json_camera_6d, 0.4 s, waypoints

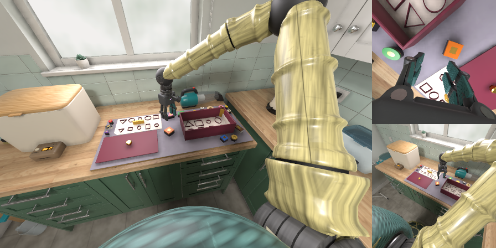R -104 -58 765, 0 74 67, -66 50 -56, 55. Base. Head -20 42. Camera 582, 0 -74 -67
{"arm": {"position": [-0.104, -0.058, 0.765], "rotation": [0.748, 0.447, -0.490, -0.663, 0.500, -0.557], "gripper": 0.055}, "base": [0.000, 0.000, 0.000], "head": [-0.354, 0.736]}

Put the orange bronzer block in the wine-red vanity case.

{"arm": {"position": [-0.105, -0.024, 0.719], "rotation": [0.747, 0.446, -0.493, -0.665, 0.498, -0.556], "gripper": 0.055}, "base": [0.000, 0.000, 0.000], "head": [-0.354, 0.736]}
